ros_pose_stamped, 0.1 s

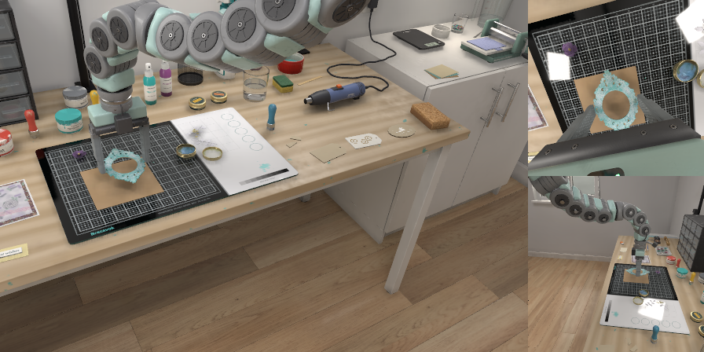R 557 242 56, 0 0 -100, -3 -100 0, 90. Base. Camera -343 493 716, 65 -46 -60, -53 -84 7
pose: {position: {x: 0.5572, y: 0.2419, z: 0.0560}, orientation: {x: -1.000, y: 0.014, z: 0.000, w: 0.001}}
gripper: {position: 0.0900}
base: {forward: 0.0000, left: 0.0000, turn_left: 0.000}

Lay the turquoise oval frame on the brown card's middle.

pose: {position: {x: 0.5568, y: 0.2408, z: 0.0558}, orientation: {x: -1.000, y: 0.014, z: 0.000, w: 0.001}}
gripper: {position: 0.0877}
base: {forward: 0.0037, left: 0.0130, turn_left: 0.001}
